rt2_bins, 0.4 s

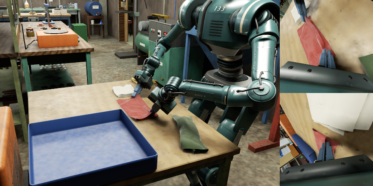R 413 -155 24, 64 35 -69, -67 -20 -72, 2. L 405 46 26, 6 -64 -77, -56 61 -56, 2. Base. Camera 873 958 518, -37 -85 -37, -92 40 2

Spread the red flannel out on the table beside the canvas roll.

0 128 128 128 128 128 126 216 128 128 128 128 128 128 216 128 128 128
